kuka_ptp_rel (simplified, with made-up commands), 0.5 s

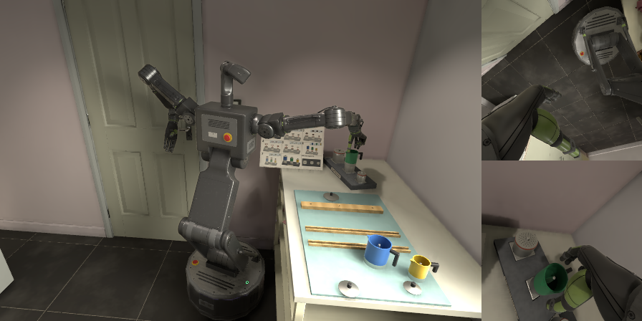R joints 16 107 -33 89 97 -38 18, 412 -619 173, 1 1 -100, 93 -37 0, 82, tips 15 -2 124, 24 95 125, 6 95 125, -10 40 66, -21 39 59. L joints 16 133 -60 138 116 -70 31, 24 379 162, -88 -37 -30, -21 -25 94, 96, tips 15 12 123, 21 -106 124, 4 -106 125, -13 -107 122, -28 -104 102. Torso joints 457. Base. Camera -1232 -643 785, 83 37 -42, 42 -91 2

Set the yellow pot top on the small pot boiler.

R: PTP_REL {A1 0.73, A2 1.92, A3 0.53, A4 0.29, A5 0.71, A6 -1.68, A7 1.66}
R: GRIP(69.5)
R: SET_thumb({thumb_x 0.3, thumb_y 6.0, thumb_z 0.0})
R: SET_index({index_x -0.1, index_y -5.2, index_z 0.0})
R: SET_middle({middle_x 0.0, middle_y -5.8, middle_z -0.5})
R: SET_ring({ring_x 0.0, ring_y 0.0, ring_z 1.1})
